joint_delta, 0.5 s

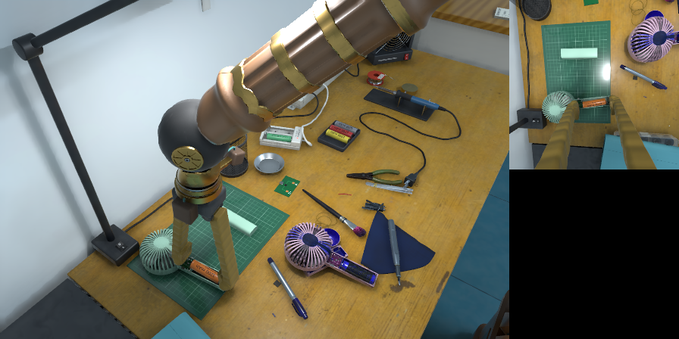R joints -30 38 93 -2 44 113, 835 462 809, 7 1 -100, -99 -14 -7, 81. Camera 491 739 1461, 45 -57 -69, -80 -61 -2

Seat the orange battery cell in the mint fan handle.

R496488530479457520502
